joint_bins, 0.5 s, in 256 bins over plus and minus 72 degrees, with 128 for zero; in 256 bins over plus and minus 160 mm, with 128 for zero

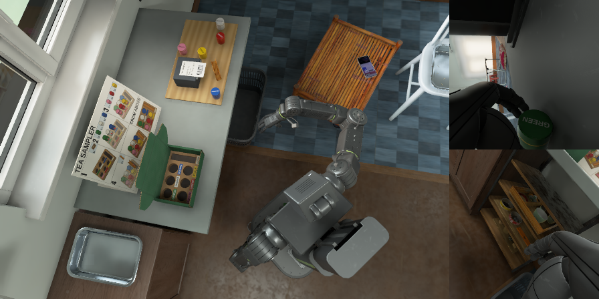R joints 44 60 -37 118 87 -73 -17, 453 -197 696, 0 0 -100, 45 89 0, 81, tips 13 -10 103, 18 89 104, 3 90 105, -11 90 102, -24 88 86. L joints 3 27 -85 80 99 -14 -160, 124 -44 276, 44 -55 -71, 78 62 0, 55, tips 12 -5 105, 20 -73 105, 5 -73 105, -9 -34 55, -18 -33 50. Torso joints 431. Base. Camera 103 218 2095, 29 -12 -95, -65 -75 -10

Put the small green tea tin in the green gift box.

128 128 128 128 128 128 128 255 128 128 128 128 128 128 128 128 128 128 128 128 128 128 128 128 127 129 126 129 127 126 176 128 128 128 128 128 128 128 128 128 128 128 128 128 128 128 128 128 128 128
